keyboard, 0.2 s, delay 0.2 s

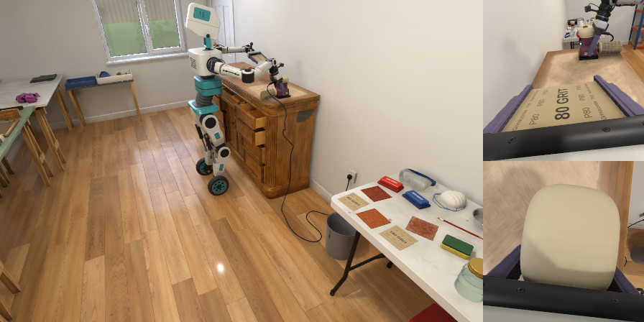R 293 692 2209, 34 93 15, 39 1 -92, 98. L 172 545 2701, 50 31 -81, -85 0 -52, 111. Base. Camera 1669, -2 52 86, 100 4 0

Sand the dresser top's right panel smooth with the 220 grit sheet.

R> a19 s10 x10 L> x11
